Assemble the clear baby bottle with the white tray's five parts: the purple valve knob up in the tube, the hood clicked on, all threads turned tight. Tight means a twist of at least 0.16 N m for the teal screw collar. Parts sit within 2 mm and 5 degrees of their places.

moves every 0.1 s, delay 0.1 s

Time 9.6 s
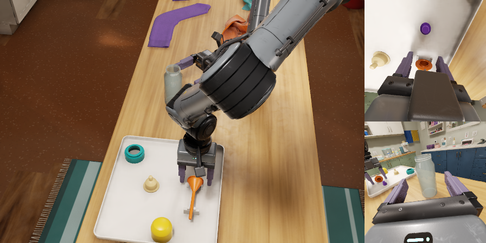C543 R500708523421500439439500579094e571649609 L508726433500600500599500485062e519600384

R500500500
hold
hold
hold
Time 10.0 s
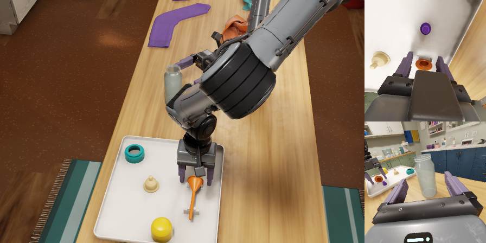C543 R500708523421500439439500579094e571649610 L508726433500600500599500485062e519600384

hold
hold
hold
R499500500 L500499500500500500497
R495500497 L500492501501499500500
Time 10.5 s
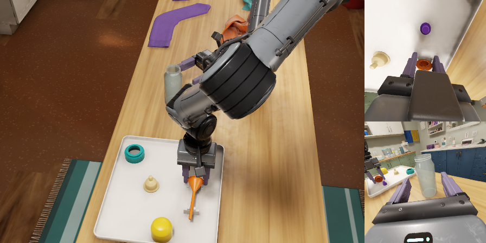C543 R500708523421500439439500579078e571649610 L508726433500600500599500485041e519600384

R491500493 L500484501503499500500
R487500489 L499472504506499500500
R484500487 L499463509509498499500
R483500486 L497463518512497498500
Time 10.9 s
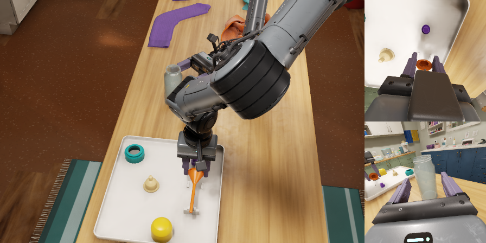C543 R495708520421500439439500579078e569650607 L508716435500600507599500487041e523596380

R484500488 L496466527515497498500
R486499490 L495469531517496499500
R489500492 L495470532518496499500
R495500495 L495470531518496499500
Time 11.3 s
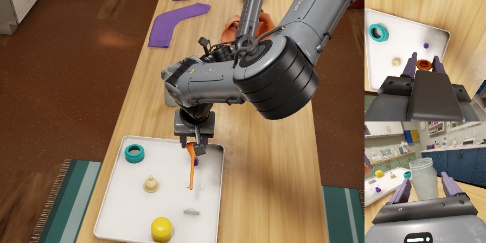C543 R489708515421500439439500579078e565651602 L506701447502595530600500493041e531590373

L494469532517496499500
L494469532517496500500
L493469531518496500500
L494470531518497500500
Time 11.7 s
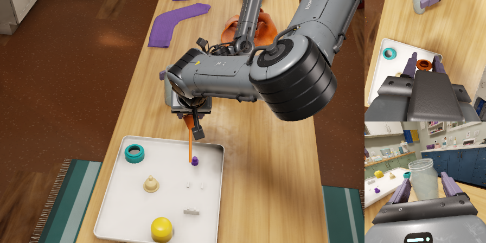C543 R488708514421500439439500579078e564652601 L503687461500584554600500499041e536587370

L494472532517497501500
L493473533517496501500e499498500
L493475533518496501500
L492478533518496501500
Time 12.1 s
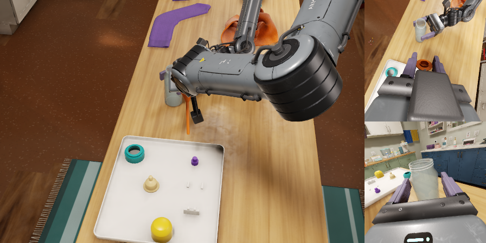C543 R488708514421500439439500579078e564652601 L501674476496567574600500505041e537587370

L493480534517496501500
L493482535517496502500
L492484535517496502500
L492486536517496502500
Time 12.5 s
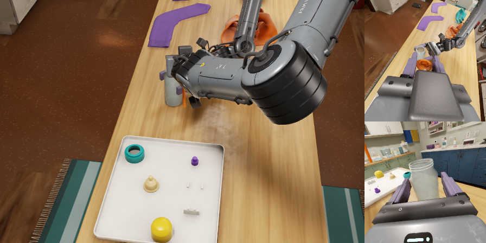C543 R488708514421500439439500579078e564652601 L498666491491545589599500510041e534591372

L492488537518496503500
L492489536517496503500
L492489536517495503500e482528522
L492490536517495504500e482531526
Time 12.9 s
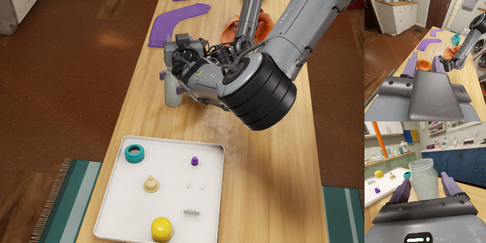C543 R488708514421500439439500579078e564652601 L494660508484520597599500516041e526601379

L493493533516496504500
L495501521510498502500
R500500500 L498510509504499501500
L499508501
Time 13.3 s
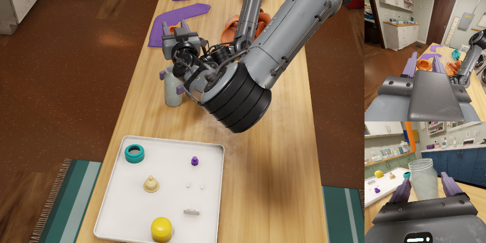C543 R488708514421500439439500579078e564652601 L492659519479500598598500521041e520614390

L500503500
hold
hold
R500500500500500500474 L500509501
L500519501
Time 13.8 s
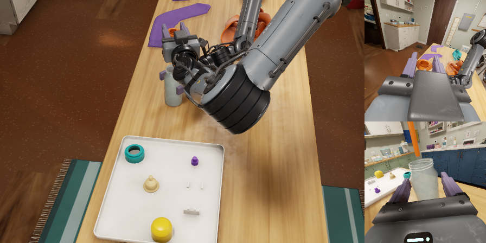C543 R488708514421500439439500579078e564652601 L491660520479500598598500521041e520615391

L500530501
L499539501
L500544501e502523519
L500542500e502522520
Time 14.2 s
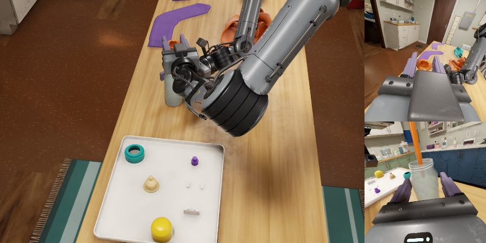C543 R488708514421500439439500579067e564652601 L491673520479500598598500521041e521623396

L500535500e504519517
L500527500e504516513
R500500500499500500493 L500519500e503511510
R500500500500500500504 L500513500
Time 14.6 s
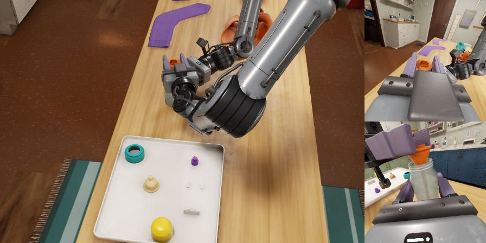C543 R488708514421500439439500579058e564652601 L491689520479500598598500521041e522631403

R500500500500500500500 L500506500
hold
hold
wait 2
L501502500500500500512
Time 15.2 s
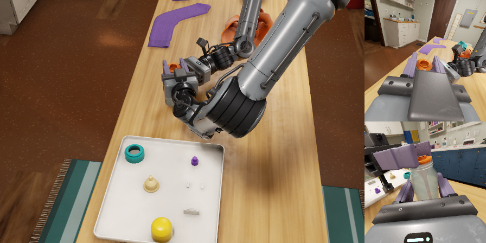C543 R488708514421500439439500579058e564652601 L491692520479500598598500521041e523633405

hold
hold
hold
hold
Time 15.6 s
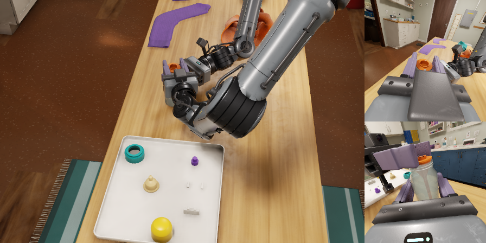C543 R488708514421500439439500579058e564652601 L491692520479499598598500521045e523633405

hold
L500497497499500499500
L502493490497500499500
L504492480492499498500
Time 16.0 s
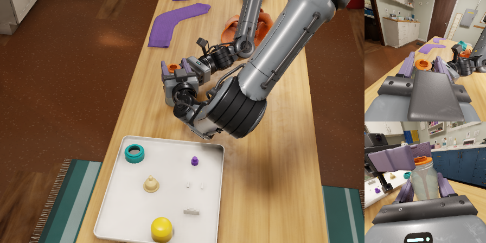C543 R488708514421500439439500579058e564652601 L492692519479501598598500521053e523633405

L506493472488499497500
L507497471485499497500
L506505474483499496500
L506510476482499495500
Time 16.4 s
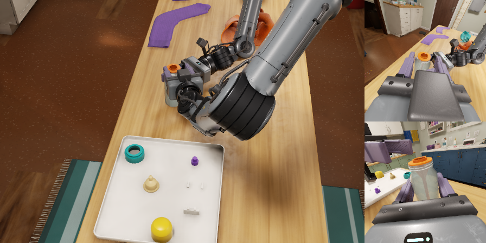C543 R488708514421500439439500579058e564652601 L494690507477521595597500523053e523621392

L505511476482499495500e500476485
L506512476483499495500e499478488
L506512477483498495500
L506511476482498495500
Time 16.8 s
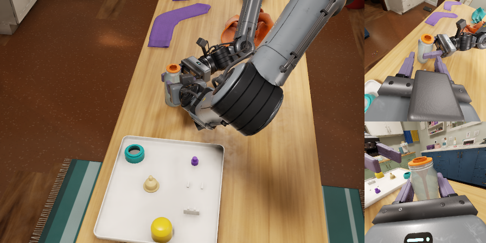C543 R488708514421500439439500579058e564652601 L496695496478547585597500525053e524610385

L506511476482499495500
L505511475482499495500
L505511475482499494500
L506510475483499494500
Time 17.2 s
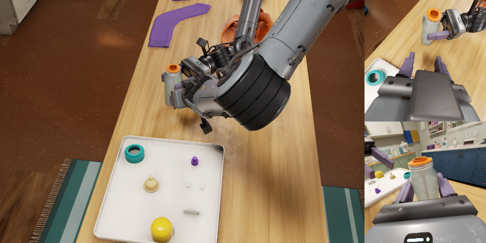C543 R488708514421500439439500579058e564652601 L499700485480570568596500528053e525603381

L506510475483498495500
L507510475482498494500e491491503
L507510475482499494500e487492507
L506510475483499494500e487494508
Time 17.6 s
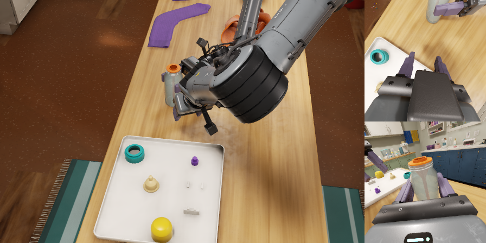C543 R488708514421500439439500579058e564652601 L502704474485587546595500530053e523599381

L507509474483498494500e485495511
L507510474482498494500e483498513
L507512473482499493500
L507517474484499494500
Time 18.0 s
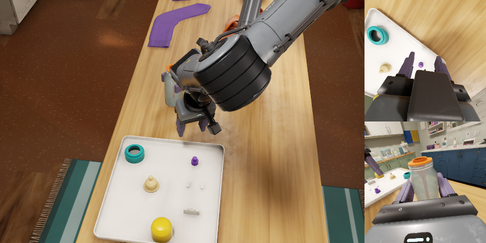C543 R488708514421500439439500579058e564652601 L504709462492597521595500532053e517597385

L507523476486499495500
L507525480489499496500
L504520487493499497500
L503513492
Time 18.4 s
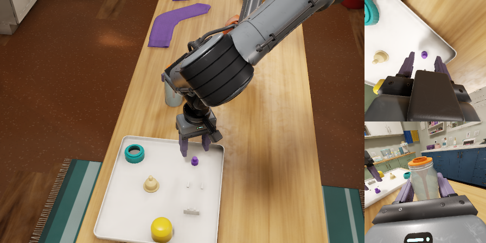C543 R488708514421500439439500579058e564652601 L507718452499600502594500534053e511600392

L501506497499500499500
L500501499499500500500
hold
hold
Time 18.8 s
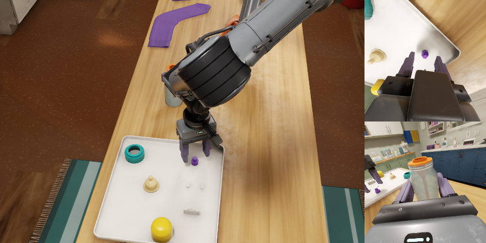C543 R488708514421500439439500579058e564652601 L507720451500600500594500534053e511602393

L500504500500500500478
L499509500
L500510501
L499509501
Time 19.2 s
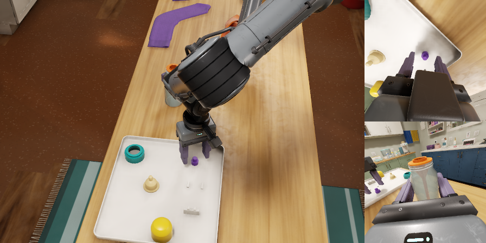C543 R488708514421500439439500579058e564652601 L507723451500600500594500534053e511603394

L499505500
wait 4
L500500500500500500477
hold
hold
hold
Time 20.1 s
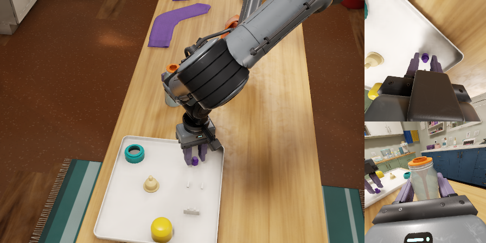C543 R488708514421500439439500579058e564652601 L507725451500600500594500534031e510605395

hold
hold
hold
hold
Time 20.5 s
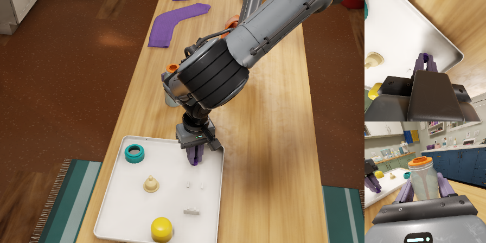C543 R488708514421500439439500579058e564652601 L507725451500600500594500534012e510605395

L500496501500500500496e498496501
L500490501e498492498
L499479503500499500500e499489496
L499467506500498500500e498483494
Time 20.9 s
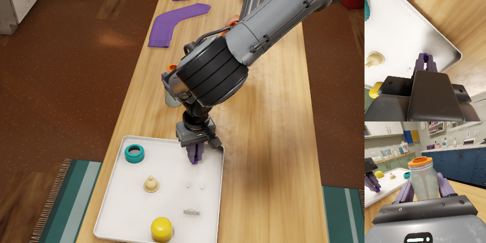C543 R488708514421500439439500579058e564652601 L507723451500600500594500534011e510603395

L496463513500498500500
L494466524500497499500
L492470534500495499500
L490476540500495500500
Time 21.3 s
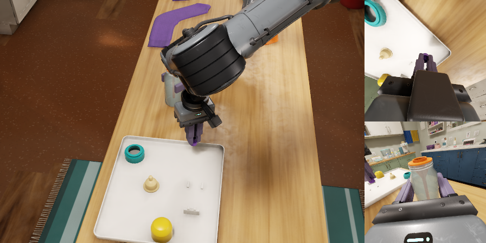C543 R488708514421500439439500579058e564652601 L505708457500600500593500537011e507597395

L490479542500495500500
L490480543500495500500e476493539
L489479543500495500500e478492541
L490480542500495500500
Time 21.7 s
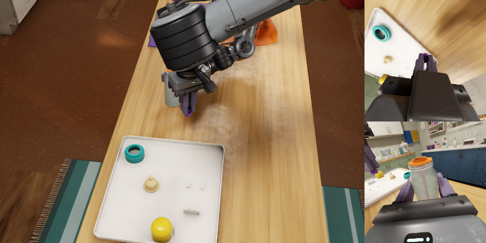C543 R488708514421500439439500579058e564652601 L501697476500600500589500545011e497595410

L490480543500495500500
L490481543500495500500e484482544
L490484543500495500500e486480545
L489488542500495500500
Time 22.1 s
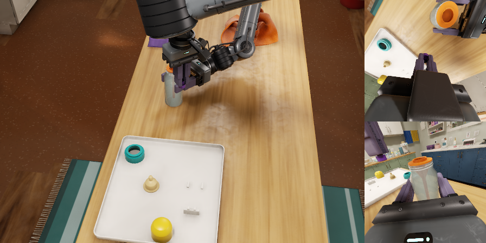C543 R488708514421500439439500579058e564652601 L497688495500600500586500552011e490590429

L490494542500494500500
L490499541500494500500
L493505531500496500500
L497511514
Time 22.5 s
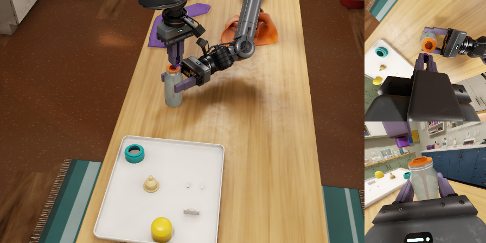C543 R488708514421500439439500579058e564652602 L493685514500600500581500559011e488589447

L499512502
L500506499
hold
L500500500
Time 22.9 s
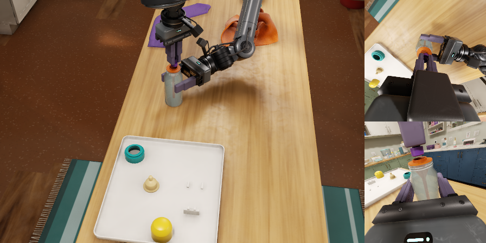C543 R488708514421500439439500579058e564652602 L492689518500600500580500560011e488591451

hold
L499501499500499500500
L498502499
L498503499
L499505499
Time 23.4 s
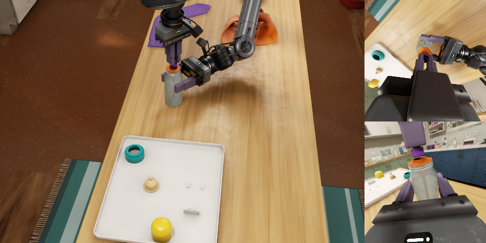C543 R488708514421500439439500579058e564652602 L492690518500600500579500561011e488592451

L500507500
L501508500
L501509500
L500511500
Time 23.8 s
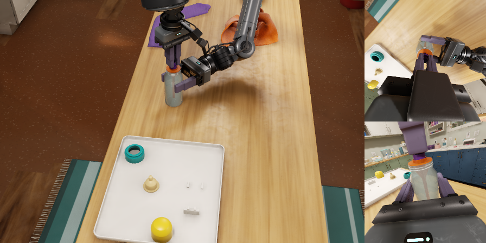C543 R488708514421500439439500579058e564652601 L491692518500600500579500561011e489593451

L500511500e501503502
L501511499
L501512499
L501511499500500500504
